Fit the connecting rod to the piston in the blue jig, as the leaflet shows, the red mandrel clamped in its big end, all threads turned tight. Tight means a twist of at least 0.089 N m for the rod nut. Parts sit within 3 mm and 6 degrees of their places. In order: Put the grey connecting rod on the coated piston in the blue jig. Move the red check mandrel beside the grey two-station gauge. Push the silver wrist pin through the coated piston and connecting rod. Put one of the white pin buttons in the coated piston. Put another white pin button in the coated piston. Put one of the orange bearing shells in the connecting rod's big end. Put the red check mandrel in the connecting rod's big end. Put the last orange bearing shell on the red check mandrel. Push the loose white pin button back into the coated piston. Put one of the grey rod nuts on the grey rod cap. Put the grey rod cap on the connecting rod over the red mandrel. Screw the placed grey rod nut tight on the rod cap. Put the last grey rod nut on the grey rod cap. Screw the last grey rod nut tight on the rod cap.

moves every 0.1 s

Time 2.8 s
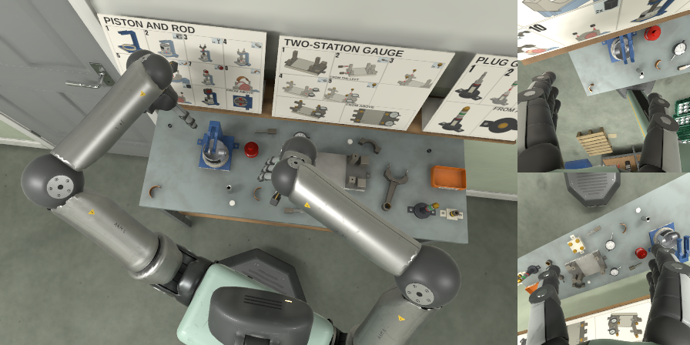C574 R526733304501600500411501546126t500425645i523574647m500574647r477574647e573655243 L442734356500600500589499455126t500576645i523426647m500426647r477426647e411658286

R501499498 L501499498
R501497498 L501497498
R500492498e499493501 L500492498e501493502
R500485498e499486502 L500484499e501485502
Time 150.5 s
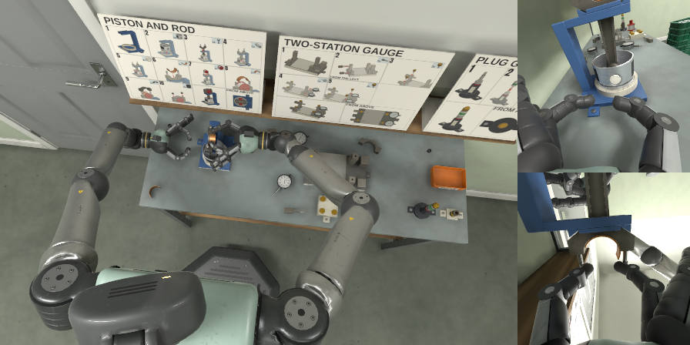C574 R468778354400503509491500400029t500476644i523602629m500522647r477601631e569731283 L442814362598517495490529405022t500521629i523397629m500481631r477401632e387743304

R498504499
R500505499
R500505498
R500505498
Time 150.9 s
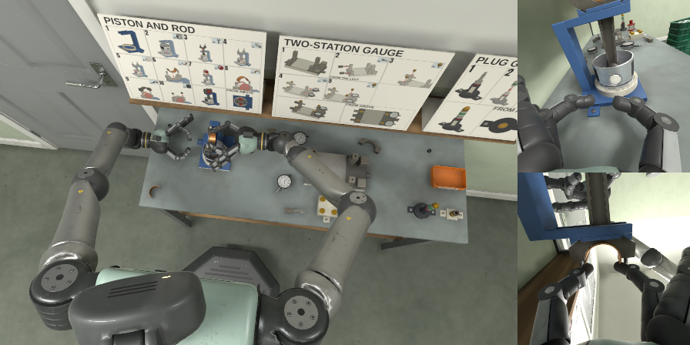C574 R468780354400503509491500400029t500476644i523602629m500522647r477601631e568732283 L442814362598517495490529405022t500521629i523397629m500481631r477401632e387743304

R500504499
R500502499
Rt500500501
R501497499
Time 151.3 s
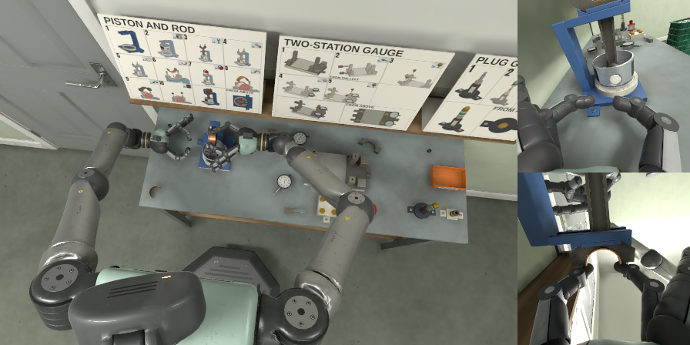C574 R468781354400503509491500400029t500476644i523602629m500522647r477601631e567733283 L442814362598517495490529405022t500521629i523397629m500481631r477401632e387743304

R501495499
R500494499
R500494498
hold
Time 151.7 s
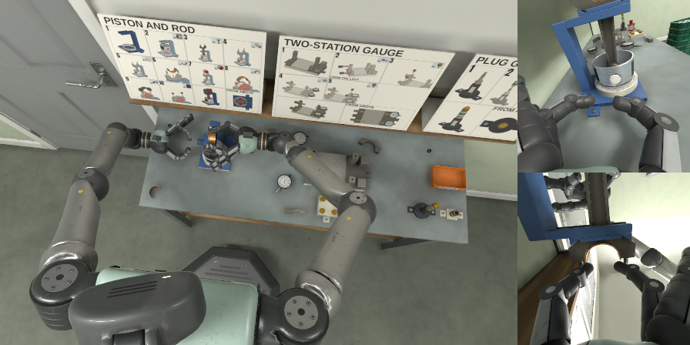C574 R468779354400503509491500400029t500476645i523602629m500522647r477601631e568732283 L442814362598517495490529405022t500521629i523397629m500481631r477401632e387743304

R500498499
hold
hold
R507499498t500503500m500498500r500502498
R514499497t500505500m500495500
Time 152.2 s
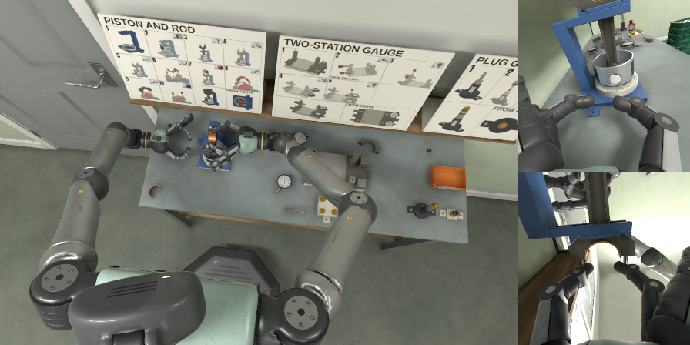C574 R469779354400503509491500400028t500476645i523602629m500522647r477601631e569731283 L442814362598517495490529405022t500521629i523397629m500481631r477401632e387743304

R516499497
R515499497t500505498m500494498r500502498
R509499498t500511496i500495504m500485494r500499500
R503500499t500502499i500500499m500498499r500502498
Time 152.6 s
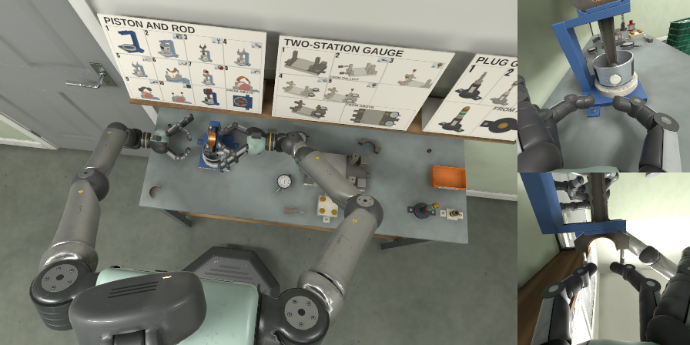C574 R475779353400503509491500400014t500483644i523602630m500514645r477599632e572731281 L442814362598517495490529405022t500521629i523397629m500481631r477401632e387743304

R499505499t500506498i500497502m500493498r500501499
R498511499t500496502i500503498m500507504r500506494
R499513498i500502499r500504496
R499511499i500502498
